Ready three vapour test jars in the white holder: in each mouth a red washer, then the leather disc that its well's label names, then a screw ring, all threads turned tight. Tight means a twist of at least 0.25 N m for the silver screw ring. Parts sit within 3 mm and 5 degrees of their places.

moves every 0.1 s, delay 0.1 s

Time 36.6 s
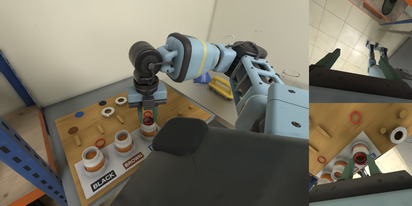C540 R493591333500600500598500518035e566546355 L418544179500600500555499584110e447498108 E444540

R500500501500500500500
hold
hold
hold
R500491502
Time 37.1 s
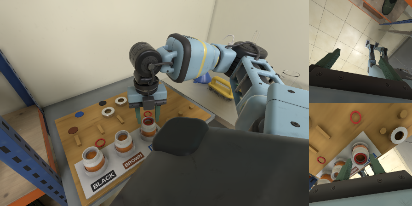C540 R493591333500600500598500518050e566546355 L418544179500600500555499584110e447498108 E444540

R500484507
R498486521
R497493535
R496505542
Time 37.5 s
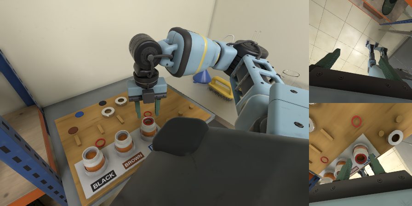C540 R492586340500600500598500518050e567545355 L418544179500600500555499584110e447498108 E444540

R496517543
R497527536
R498531529
R499527521
